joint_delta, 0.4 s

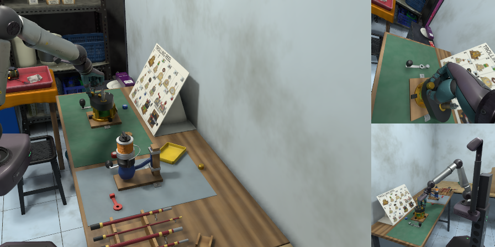R joints -26 20 32 104 4 23 -24, 324 438 128, 1 0 -100, 28 96 1, 12, tips 14 28 124, 17 65 126, 6 44 69, -10 41 63, -21 41 57. Torso joints 575. Base. Camera 639 -1053 794, 5 88 -48, 100 -5 3

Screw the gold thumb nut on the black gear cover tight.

R500500500500500500500488t491512499i509488499m500500499r500500500l500500500 B500500500
